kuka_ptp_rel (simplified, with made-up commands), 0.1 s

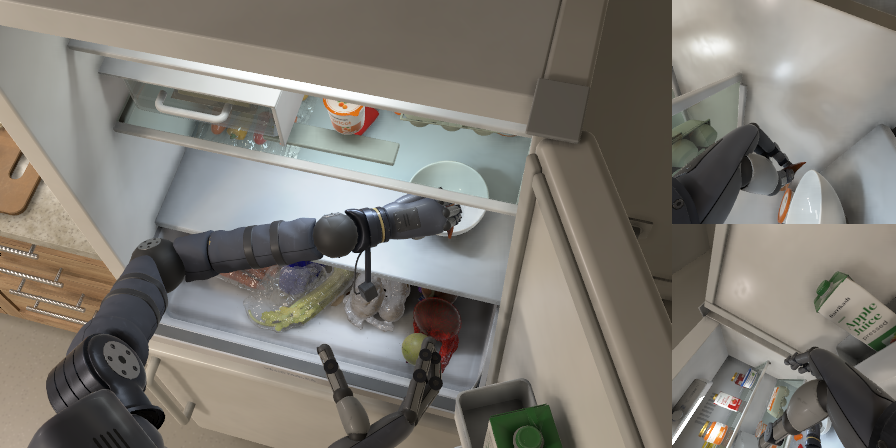R joints 118 38 -72 144 -139 82 6, 396 12 1469, 43 90 10, 90 -42 -10, 96, tips 15 -12 123, 21 106 124, 4 106 125, -13 107 122, -28 104 102. L joints 30 46 -30 100 16 -30 9, 681 291 1071, 71 16 -68, -65 50 -57, 0, tips 14 -39 124, 17 -50 125, 6 -44 65, -10 -42 58, -22 -41 53. Torso joints 792. Camera 265 -317 2444, 15 45 -88, 88 -47 -9

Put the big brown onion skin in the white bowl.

R: PTP_REL {A1 0.00, A2 0.03, A3 0.01, A4 0.05, A5 0.00, A6 0.01, A7 0.02}
L: PTP_REL {A1 0.53, A2 -0.96, A3 0.32, A4 -3.47, A5 -0.32, A6 1.09, A7 0.52}
L: SET_middle({middle_x 0.0, middle_y 0.0, middle_z -1.2})
L: SET_little({little_x -0.5, little_y -0.3, little_z -1.0})
